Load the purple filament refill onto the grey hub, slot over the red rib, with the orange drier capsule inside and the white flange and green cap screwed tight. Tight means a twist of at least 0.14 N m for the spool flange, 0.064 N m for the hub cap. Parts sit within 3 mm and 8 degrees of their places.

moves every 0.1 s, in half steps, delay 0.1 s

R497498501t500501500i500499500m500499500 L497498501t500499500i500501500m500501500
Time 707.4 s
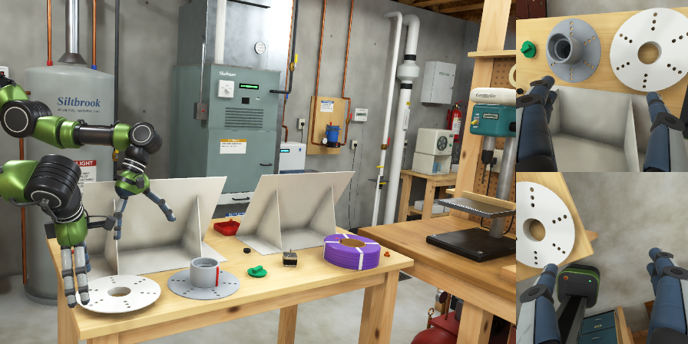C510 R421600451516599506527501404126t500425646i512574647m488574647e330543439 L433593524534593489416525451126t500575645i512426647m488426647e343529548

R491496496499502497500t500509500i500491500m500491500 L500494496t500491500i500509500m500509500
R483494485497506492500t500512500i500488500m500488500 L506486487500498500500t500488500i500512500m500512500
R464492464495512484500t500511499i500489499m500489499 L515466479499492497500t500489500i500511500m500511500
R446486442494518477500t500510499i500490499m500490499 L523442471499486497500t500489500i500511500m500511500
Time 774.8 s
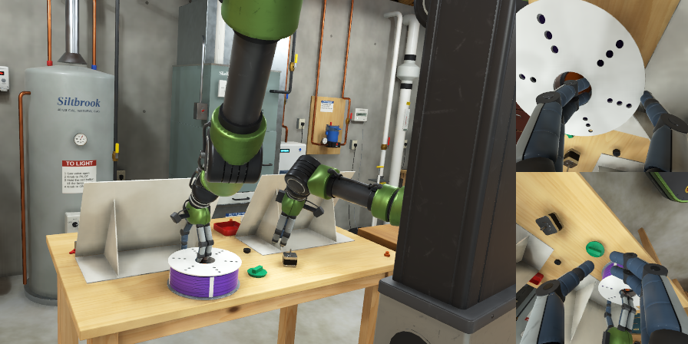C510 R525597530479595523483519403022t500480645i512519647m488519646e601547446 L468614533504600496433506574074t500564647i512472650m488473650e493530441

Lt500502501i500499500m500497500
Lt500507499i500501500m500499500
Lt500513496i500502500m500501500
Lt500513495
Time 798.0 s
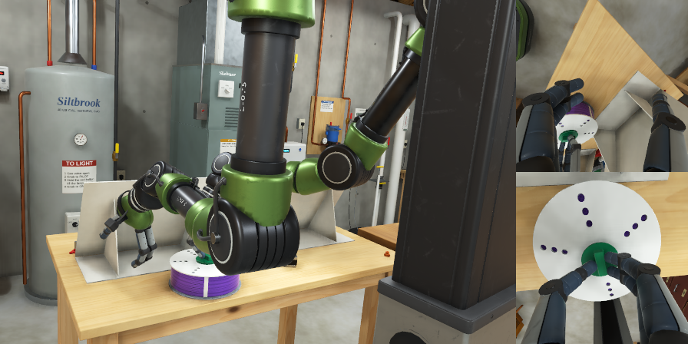C510 R476609525507600504583492555012t500484645i512512647m488514646e555537481 L434596484480594528416470544100t500582642i512466647m488466647e504548386

R498474499502432501500t500497500i500504500
R498480499503402499500t500497500i500506500m500503500
R497486501504382497500
R495492502504372497500t500498500m500502500
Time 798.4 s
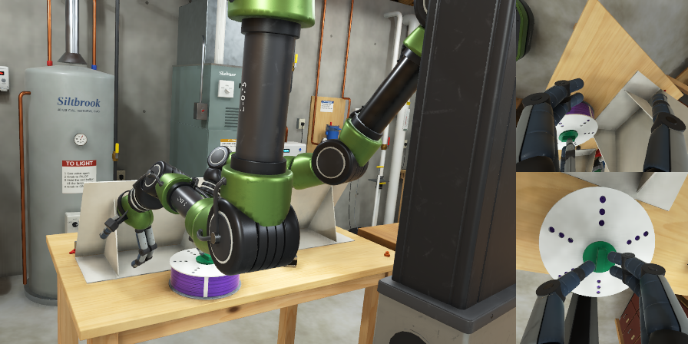C510 R476606525504600508555491583020t500481645i512517647m488518646e552534484 L434596484480594528416469544100t500582642i512466647m488466647e504548386

R495496502505368498500
R496498500505368498500t500499501m500501501
R497498501504366500500
R500496500503366499500
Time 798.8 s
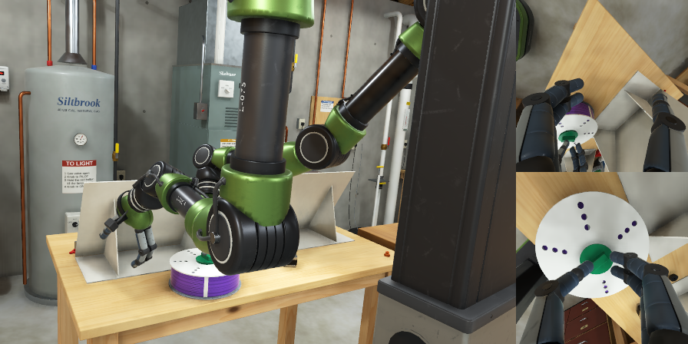C510 R474606526498599512482487598024t500479645i512520647m488520646e543527488 L434597484480594528416470544100t500582642i512466647m488466647e504548386

R503496499501366498500
R504496496499368497500
R507498495498368495500
R507498495496368494500
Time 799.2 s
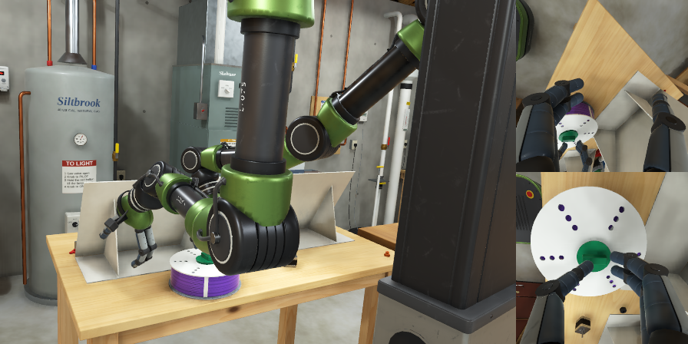C510 R474605527489599508419487557024t500479646i512520647m488520647e537523489 L434596484480594528416469544100t500582642i512466647m488466647e504548386

R509498496497366492500
R512500495500366491500
R512502495502368492500
R509510496501382494500
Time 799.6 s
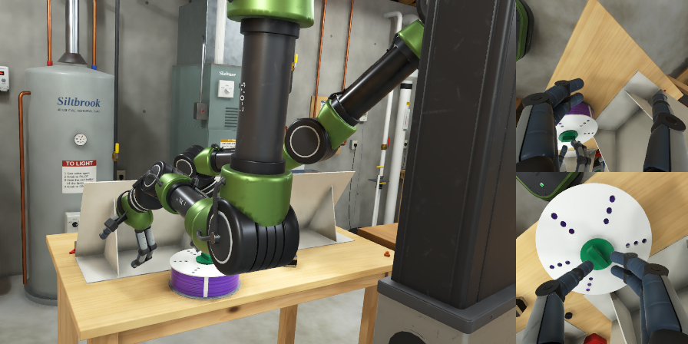C510 R475605526491600498402491484024t500479646i512520647m488520647e536524485 L434597484481594528416470544100t500582642i512466647m488466647e504548386

R506516496502400496500
R505520498501434498500
R504520497
R503514499502488501500
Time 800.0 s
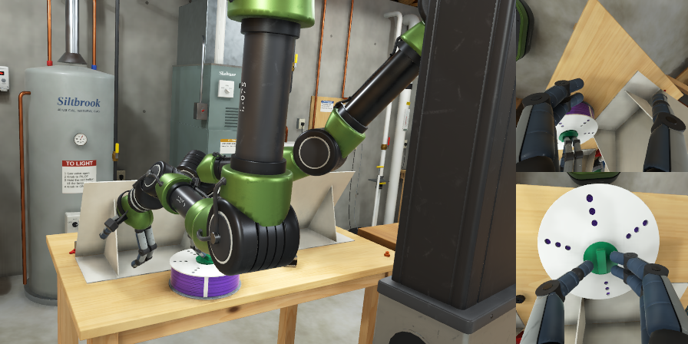C510 R476608525495600495424493436024t500479646i512520647m488520647e540529480 L434596484480594528416470544100t500582642i512466647m488466647e504548386

hold
hold
R504500497500500500500
hold
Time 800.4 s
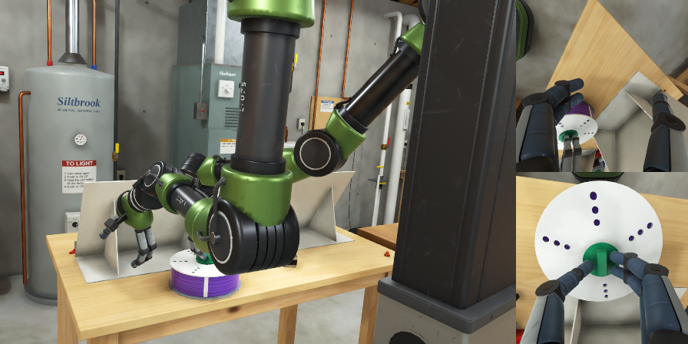C510 R476609525495600495426493433023t500479646i512520647m488520647e541530479 L434596484480594528416470544100t500582642i512466647m488466647e504548386

hold
R503500499t500499500
Rt500505500i500495500m500494500
hold
Rt500505500i500495500m500494500
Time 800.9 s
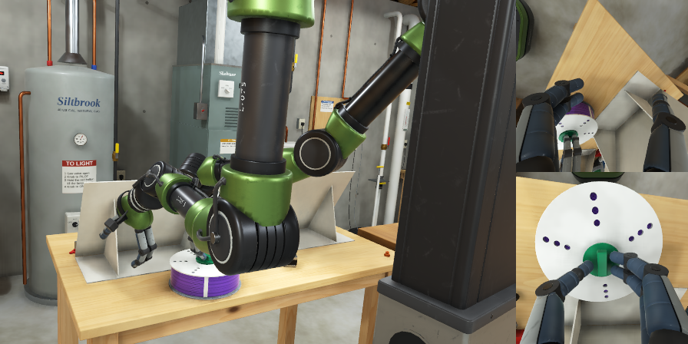C510 R476609525495600495426493433022t500480646i512519647m488519647e541529479 L434596484481594528416470544100t500582642i512466647m488466647e504548386

Rt500506500i500495500m500494500
Rt500505500i500500499m500494500
Rt500506500i500501500m500499500
Rt500504498i500496499m500496498
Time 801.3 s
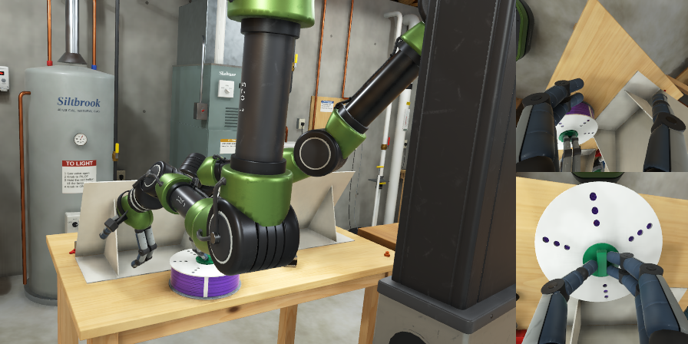C510 R476609525495600495426493433012t500486646i512515647m488513648e541529479 L434596484480594528416470544100t500582642i512466647m488466647e504548386

Rt500510495i500490497m500491495
Rt500514492i500486495m500485493
Rt500515493
R503498499500508500500
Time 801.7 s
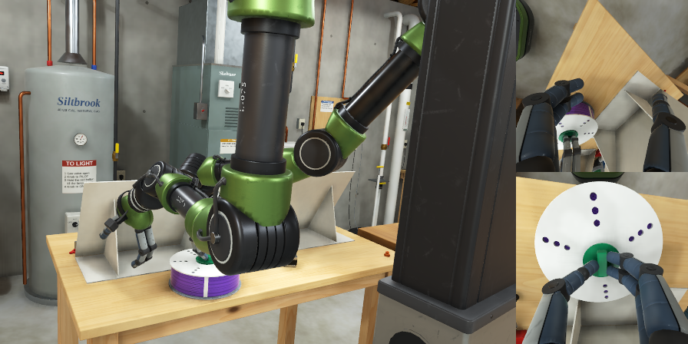C510 R476610525495600495426493433009t500487645i512514646m488513647e541529479 L434597484481594528416470544100t500582642i512466647m488466647e504548386

R503498499500522500500
R503500499500548500500
R503500499500578500500
R503500499502602501500
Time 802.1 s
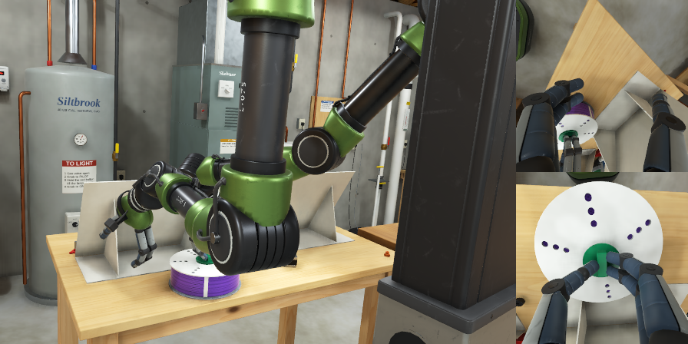C510 R476610525495600496419493442009t500487645i512514646m488512646e539528480 L434596484480594528416469544100t500582642i512466647m488466647e504548386

R501502498500616500500
R501502498500622500500
R503502499500626500500
R503502499500626500500
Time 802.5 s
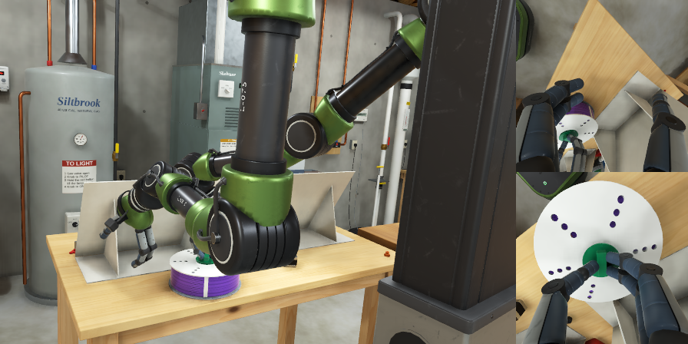C510 R476610525493600500400493500008t500487645i512514646m488512646e533520487 L434596484480594528416469544100t500582642i512466647m488466647e504548386

R503502499500626500500
R503502499500626500500
R503502499500626500500
R503502499500626500500
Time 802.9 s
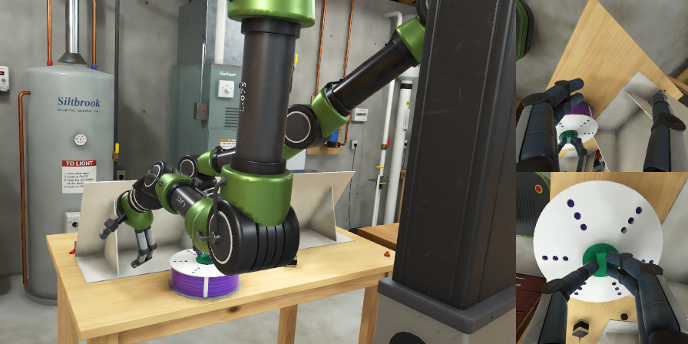C510 R476610525495600505426493567008t500487645i512514646m488512646e532518492 L434596484481594528416470544100t500582642i512466647m488466647e504548386

R502502501499626502500
R502502501499626502500
R502502501501626503500
R502502501501626503500
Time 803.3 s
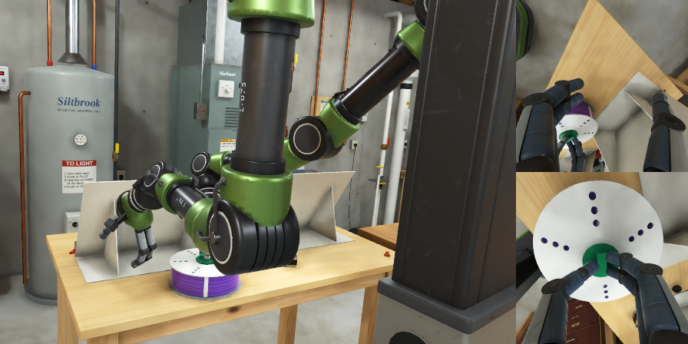C510 R476610525500600507489493599009t500487645i512513646m488512646e540524491 L434596484481594528416470544100t500582642i512466647m488466647e504548386

R503502499502624501500
R503502499499608502500
R503502499499584502500
R503502499501556503500
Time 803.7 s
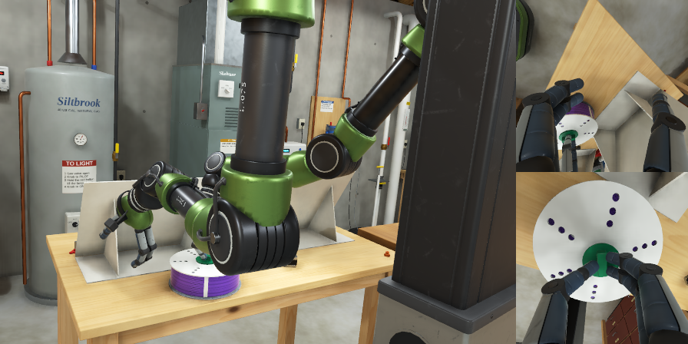C510 R476610525505600506555492583008t500487645i512513646m488512646e550533486 L434596484481594528416470544100t500582642i512466647m488466647e504548386

R503500499502530501500
hold
hold
hold
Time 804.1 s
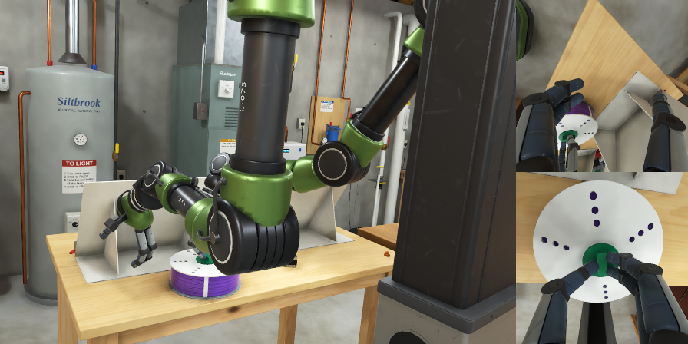C510 R476610525506600504574493567008t500487645i512513646m488512646e553535483 L434596484480594528416470544100t500582642i512466647m488466647e504548386

hold
Rt500507497i500494498m500493498
R503498499t500501500i500499500m500499500
R503492499500498500500t500499500i500502500m500501500
R503484499500492500500t500498500i500503500m500503500
R503476499500466500500t500497500i500504500m500504500
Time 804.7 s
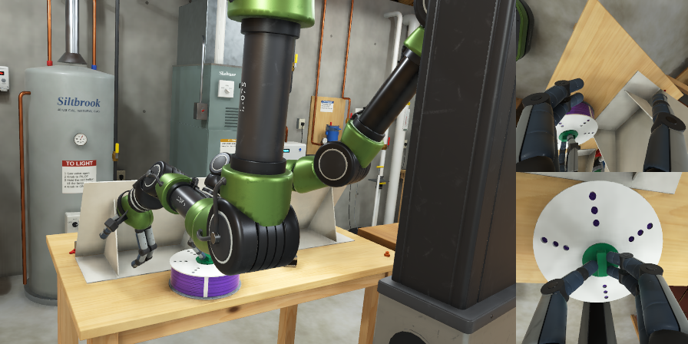C510 R476610525506600505574493567011t500485645i512515647m488513647e553535483 L434596484480594528416470544100t500582642i512466647m488466647e504548386

R500472500502436501500t500495500i500505500m500506500
R497478501503406499500t500495500i500503500
R497486501504388497500
R495492502505378498500
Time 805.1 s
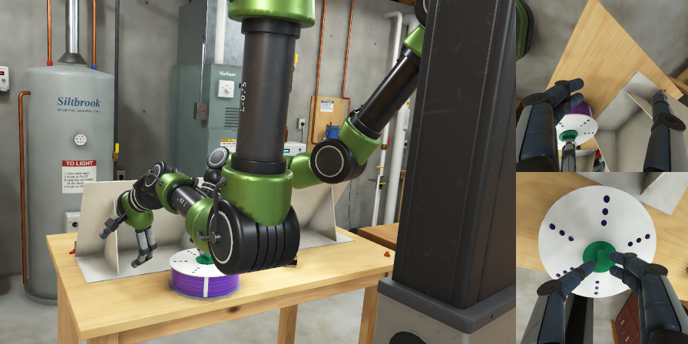C510 R476606525504600507551492586021t500481645i512519647m488519647e551533485 L434596484480594528416469544100t500582642i512466647m488466647e504548386

R495496502505374498500
R495496502505372498500
R497496501504372500500
R500496500503372499500
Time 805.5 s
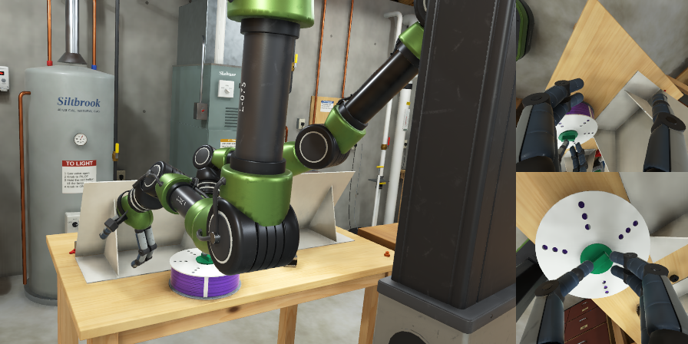C510 R474606526498599512482488598023t500479645i512519647m488520647e542526489 L434596484480594528416470544100t500582642i512466647m488466647e504548386

R504498497500372500500
R506498496499372497500
R508498497498372495500
R509498496499372493500
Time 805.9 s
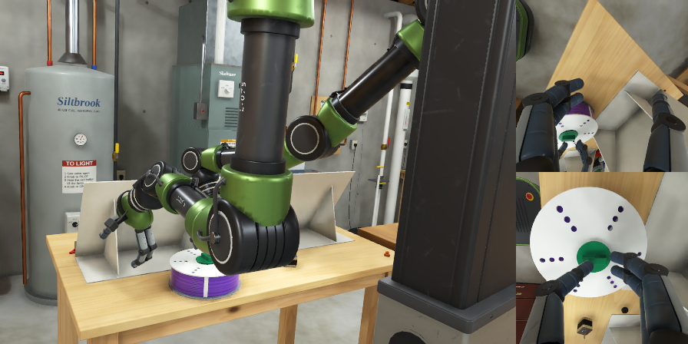C510 R474606527489599508420487559023t500479645i512519647m488520647e536523488 L434596484480594528416469544100t500582642i512466647m488466647e504548386

R509498496499372493500
R510500494500370491500
R510502494502374492500
R510510494501388494500
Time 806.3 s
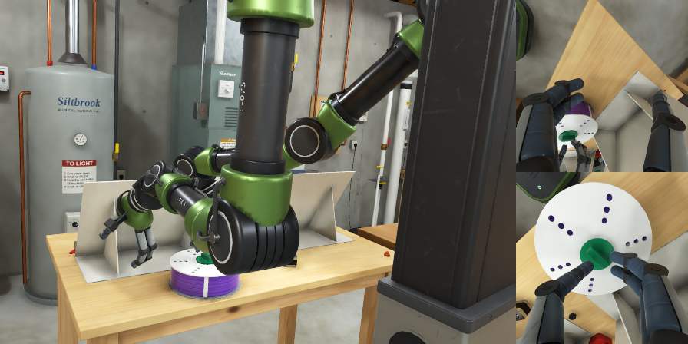C510 R475606526490600499401490489023t500479645i512519647m488520647e536524484 L434596484481594528416470544100t500582642i512466647m488466647e504548386

R506518496502408496500
R505520498501440498500
R504520497501468498500
R503512499
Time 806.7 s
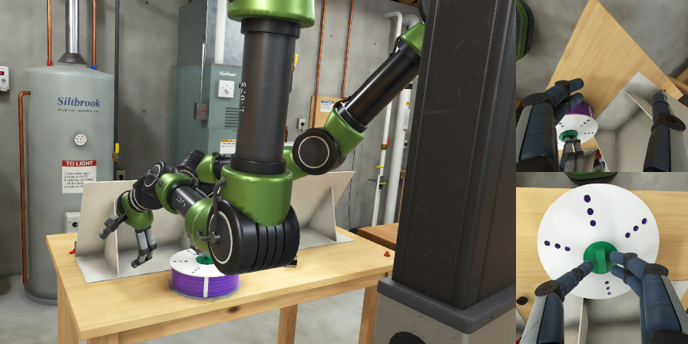C510 R476608525495600495423493437023t500479645i512519647m488520647e540529480 L434596484480594528416470544100t500582642i512466647m488466647e504548386

hold
hold
hold
Rt500504500i500495500m500494500
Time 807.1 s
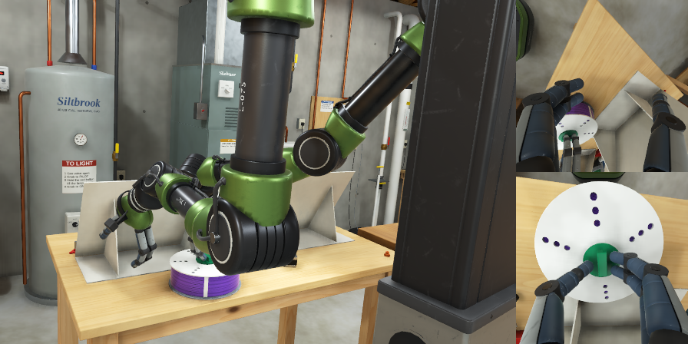C510 R476610525496600495426494433023t500479645i512519647m488520647e540529479 L434596484481594528416470544100t500582642i512466647m488466647e504548386

hold
Rt500504500i500495500m500494500
Rt500504500i500495500m500494499
Rt500504501i500500499m500497500
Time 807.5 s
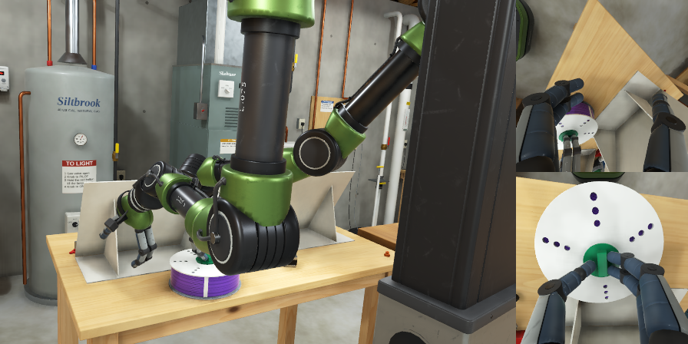C510 R476610525496600495426494433015t500483645i512515647m488515647e540529479 L434596484480594528416470544100t500582642i512466647m488466647e504548386

Rt500504501i500501500m500499500
Rt500501500i500499500m500499500
Rt500505497i500493498m500493497
Rt500511494i500488496m500488495
Rt500515493i500486495m500485494
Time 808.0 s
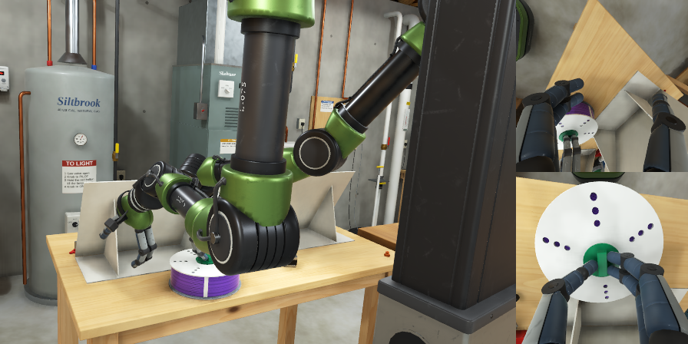C510 R476610525496600495426494433011t500486645i512515647m488514647e540529479 L434596484480594528416470544100t500582642i512466647m488466647e504548386

R503498499500508500500
R503498499502522501500t500513494
R503500499502548501500
R503500499502578501500
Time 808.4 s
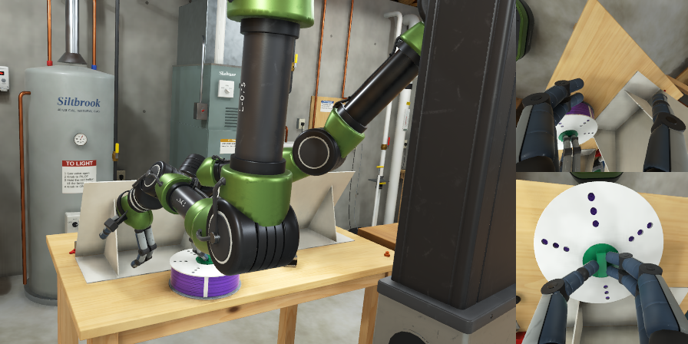C510 R476610525495600495423494437009t500487644i512513646m488512647e540529480 L434596484481594528416470544100t500582642i512466647m488466647e504548386

R503500499500602500500
R503500499500616500500
R503500499500622500500
R503500499500624500500
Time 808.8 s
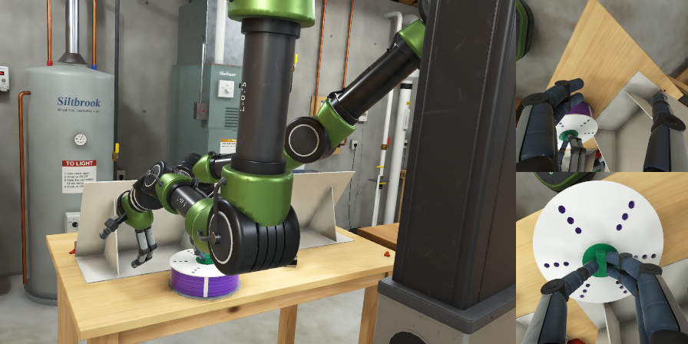C510 R476610525493600499402493483008t500487644i512513646m488512647e534522485 L434596484480594528416469544100t500582642i512466647m488466647e504548386

R503500499500626500500
R504500500500626500500
R504502500500626500500
R504502500499626502500
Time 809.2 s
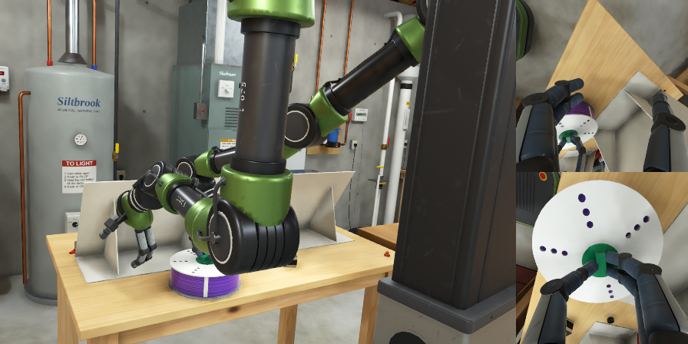C510 R476610525494600505415493552008t500487644i512512646m488512646e531517491 L434596484480594528416469544100t500582642i512466647m488466647e504548386

R503502499499626502500
R503502499499626502500
R503502499499626502500
R503502499499626502500
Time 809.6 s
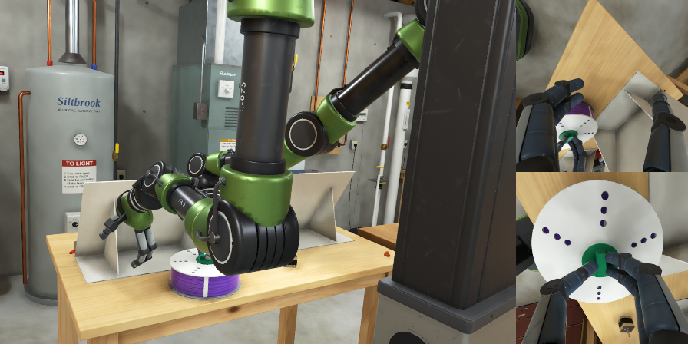C510 R476610525499600507471493595008t500486644i512512646m488512646e538522492 L434596484481594528416470544100t500582642i512466647m488466647e504548386

R503502499499626502500
R503502499499622502500
R503502499499608502500
R504500497502584501500
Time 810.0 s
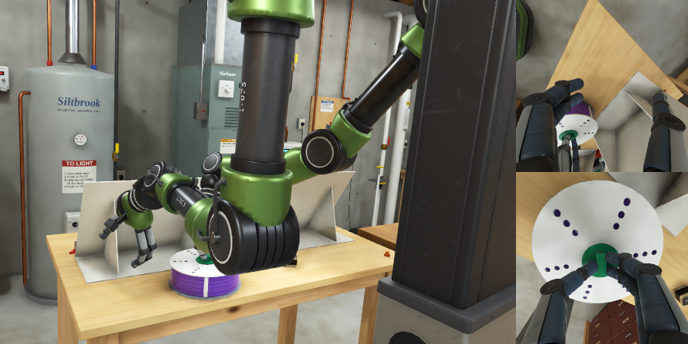C510 R476611525504600506541493591008t500486644i512512646m488512646e548531487 L434596484481594528416470544100t500582642i512466647m488466647e504548386

R504500497502556501500
R504500497502530501500
hold
hold
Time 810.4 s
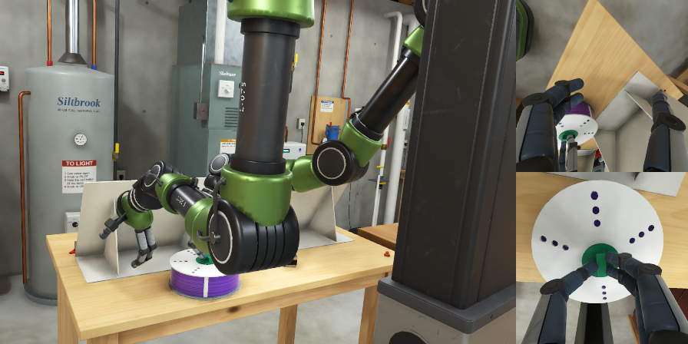C510 R476611525506600505573492568009t500486644i512512646m488512646e553535483 L434596484481594528416470544100t500582642i512466647m488466647e504548386

hold
Rt500510496i500492497m500491496
R504498497t500504499i500497499m500497499
R504492497500498500500t500499500i500501500m500501500
R504484497500490500500t500498500i500502500m500502500
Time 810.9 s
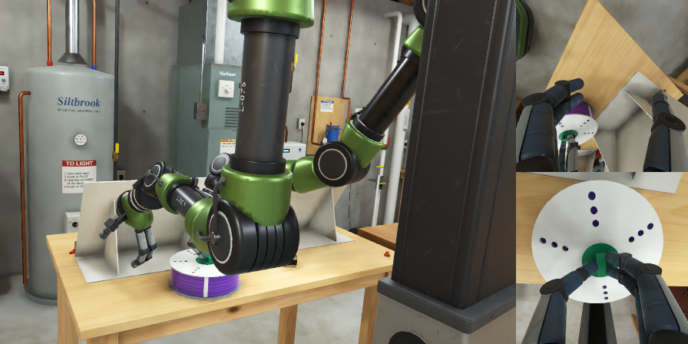C510 R476610525506600505574493567010t500486645i512513646m488512647e553535483 L434596484480594528416470544100t500582642i512466647m488466647e504548386

R501476498500466500500t500497500i500503500m500503500
R500472500502436501500t500497500i500504500m500504500
R500478500503406499500t500496500i500505500m500506500
R500488500505388498500
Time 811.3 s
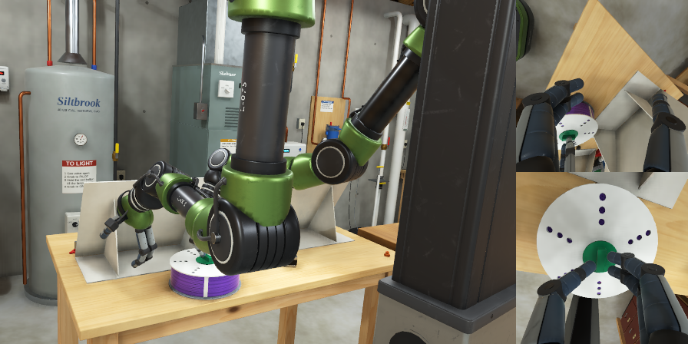C510 R476607525505600506557492582017t500482645i512517646m488516647e552534484 L434596484480594528416469544100t500582642i512466647m488466647e504548386

R497492501505378498500
R498496499505374498500
R498496499504372500500t500499501i500501500
R501498498504372500500
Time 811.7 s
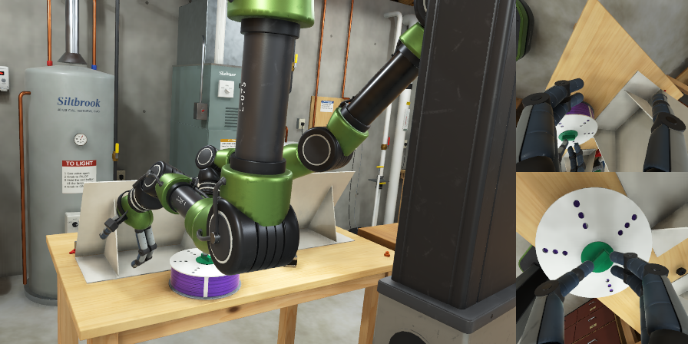C510 R475606526499599512491488599023t500480645i512519646m488520647e544529488 L434597484480594528416470544100t500582642i512466647m488466647e504548386

R503496499503372499500
R504498497501372498500
R504498497499372497500
R505498498498372495500
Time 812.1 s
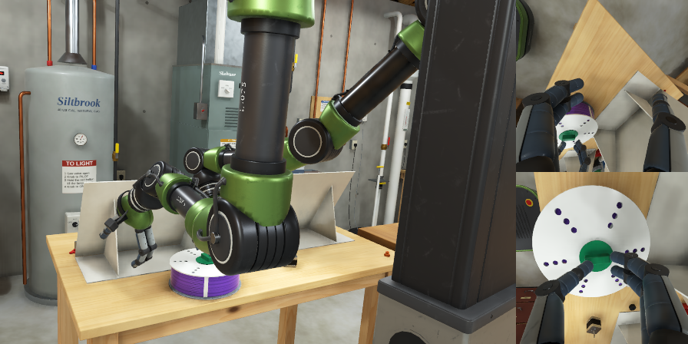C510 R475606526490599509426487566024t500479646i512520646m488520647e538524488 L434596484480594528416469544100t500582642i512466647m488466647e504548386

R506498496497370492500
R506496496497370492500
R506500496499372493500
R506502496501374494500
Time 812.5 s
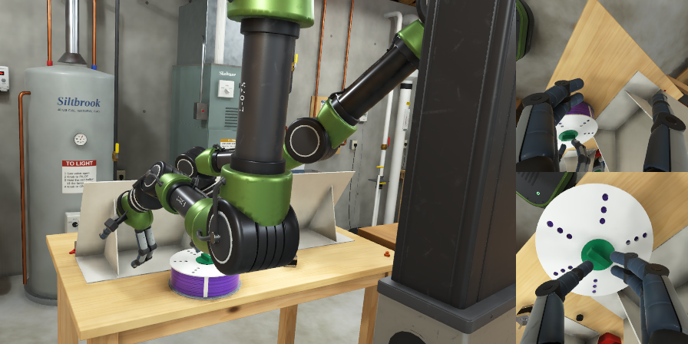C510 R475606526490600500401490498024t500479646i512520646m488520647e536524485 L434596484481594528416470544100t500582642i512466647m488466647e504548386

R506512496503388495500
R505518498503408495500
R505520498502440496500
R503520499
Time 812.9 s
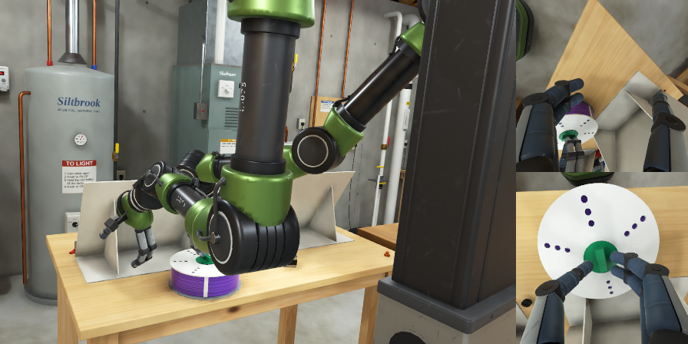C510 R476608525495600495420493440024t500479646i512520646m488520647e539528480 L434596484480594528416470544100t500582642i512466647m488466647e504548386

R501512498502488501500
hold
hold
hold
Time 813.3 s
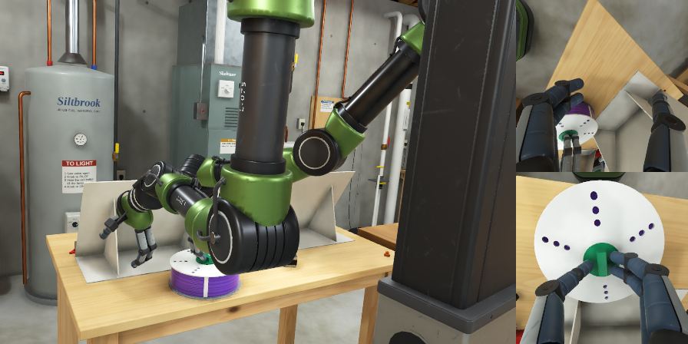C510 R476610525496600496426494433024t500479646i512520646m488520647e540529479 L434596484481594528416470544100t500582642i512466647m488466647e504548386

Rt500506500i500495500m500495500
hold
Rt500506500i500495500m500495500
R503500499t500506500i500495500m500495500
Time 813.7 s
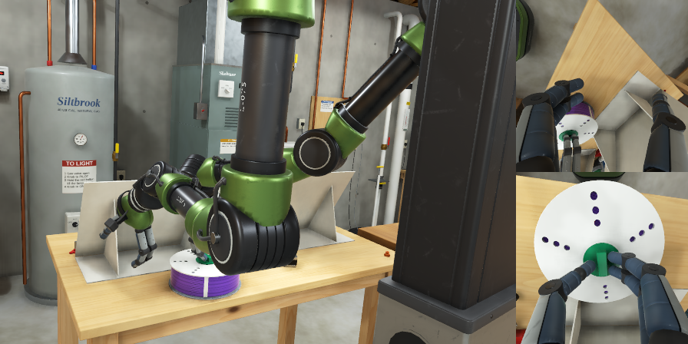C510 R476610525496600496426494433016t500483646i512516647m488516647e540529479 L434596484480594528416470544100t500582642i512466647m488466647e504548386

Rt500506500i500495500m500495500
Rt500506500i500499500m500499500
Rt500504498i500497499m500496498
Rt500510495i500492497m500491496
Rt500515492i500487494m500486494
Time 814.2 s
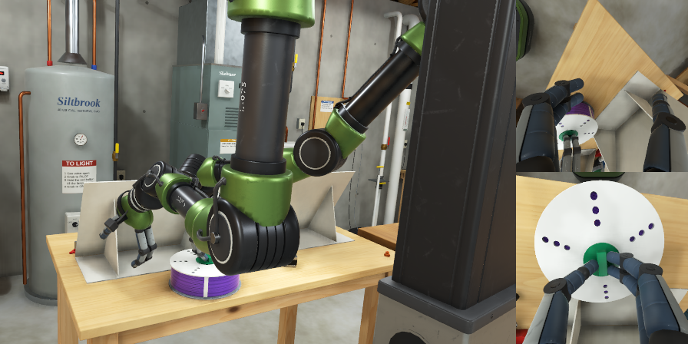C510 R476610525496600496426494433011t500487647i512515647m488515647e540529479 L434596484480594528416469544100t500582642i512466647m488466647e504548386

Rt500515492i500487494
R503500499499510502500t500515493i500487495m500486495
R503500499500526500500
R503500499500556500500
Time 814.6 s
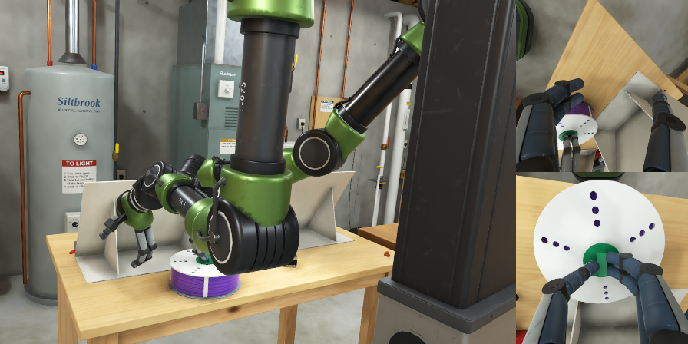C510 R476610525495600496425494434009t500488645i512513646m488513646e540529479 L434596484481594528416470544100t500582642i512466647m488466647e504548386

R504502497500588500500
R504502497500614500500
R502502496500628500500
R502502496500634500500
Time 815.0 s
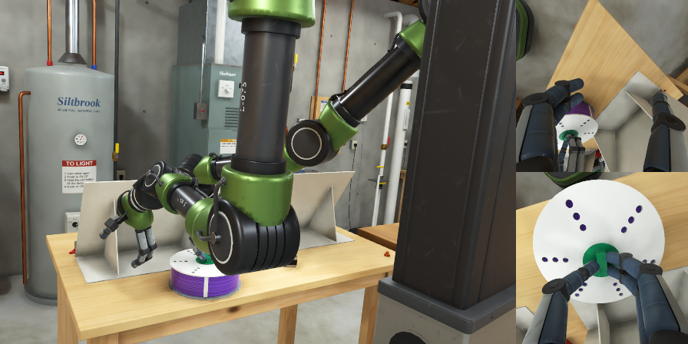C510 R476611525493600498405493471008t500488645i512513646m488513647e535524484 L434596484480594528416469544100t500582642i512466647m488466647e504548386

R503502499500636500500
R503502499500636500500
R503502499500638500500
R503502499500638500500
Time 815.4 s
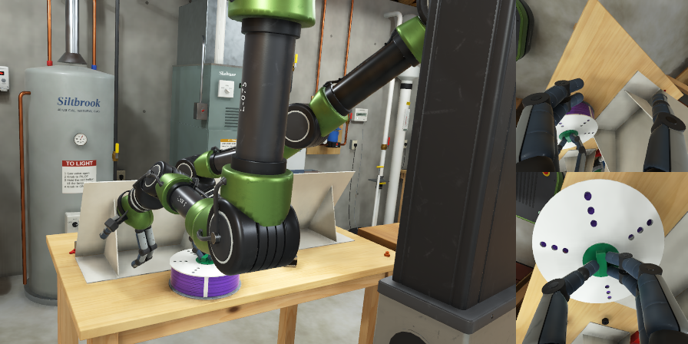C510 R476611525494600504412493546008t500488645i512513646m488513647e531516491 L434596484480594528416469544100t500582642i512466647m488466647e504548386

R503502499499638502500
R503502499499636502500
R503502499499636502500
R503502499501636503500
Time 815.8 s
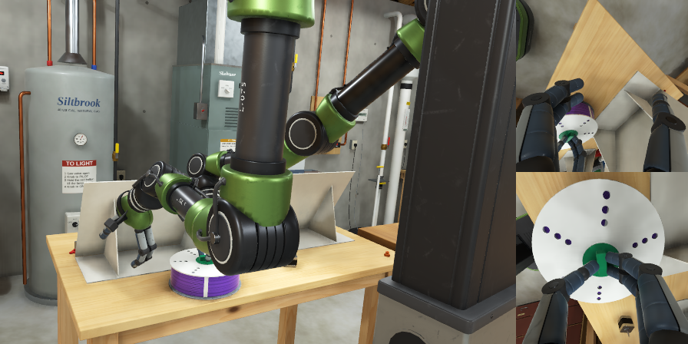C510 R476611525499600507471493595008t500488645i512513646m488513647e537522492 L434596484481594528416470544100t500582642i512466647m488466647e504548386

R502502501501638503500
R502502501501636503500
R502502501501636503500
R502502501501620503500
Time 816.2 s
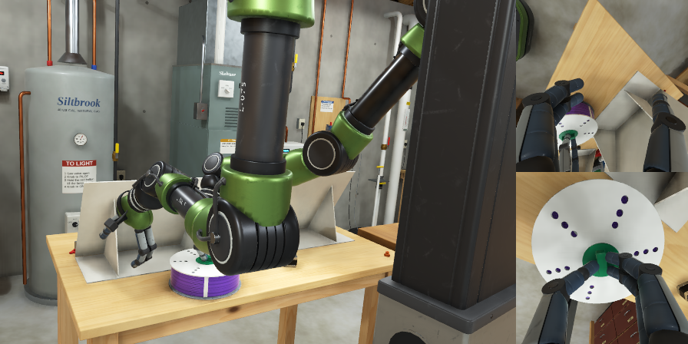C510 R476611525504600506547492588008t500487645i512513646m488513647e548532487 L434596484481594528416470544100t500582642i512466647m488466647e504548386

R503502499501596503500
R503502499501564503500i500491496m500484493
R503502499502536501500
hold
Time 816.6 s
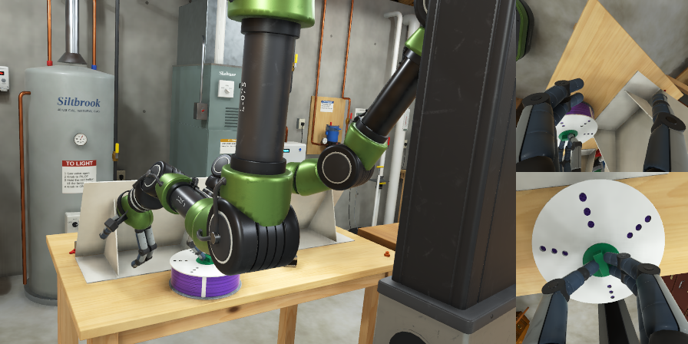C510 R476611525507600503588493547009t500487645i512511646m488516647e556537481 L434596484481594528416470544100t500582642i512466647m488466647e504548386

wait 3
Rt500508497i500496498m500490497
R503500499t500499500i500499500m500499500
Rt500498500i500501500m500501500
R503498499t500497500i500503500m500502500
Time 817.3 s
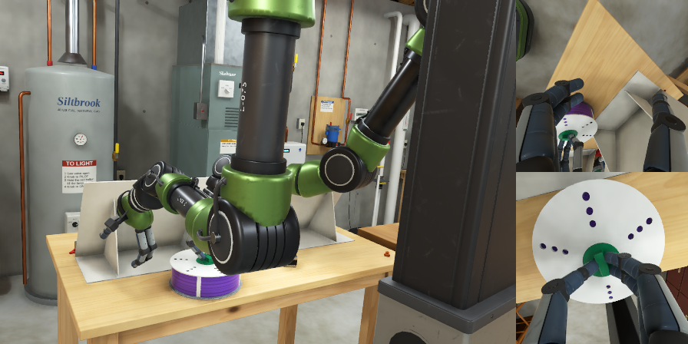C510 R476611525507600503591493541011t500486645i512512646m488517648e556538480 L434596484480594528416469544100t500582642i512466647m488466647e504548386

R502492501t500497500i500504500m500503500
R503484499t500491500i500509500m500507499
R504466497501500503500t500482500i500516500m500514499
R510452494504500506500t500479500i500522500m500519499
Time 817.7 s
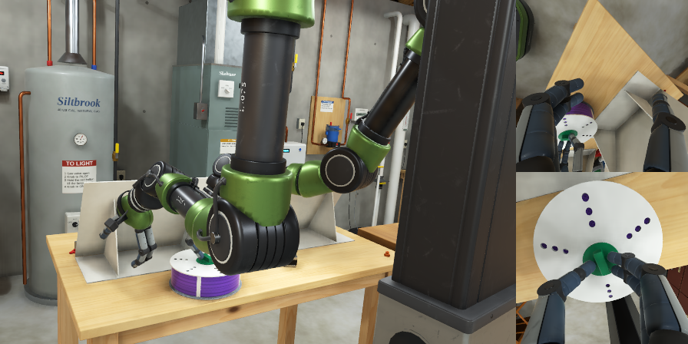C510 R476609525507600503591492541023t500480645i512518646m488522647e557538480 L434596484481594528416470544100t500582642i512466647m488466647e504548386

R522440487507500517500m500514499
R541436476511500528500t500492500i500510500
R567440460515500537500m500502500
R589446446517498542500
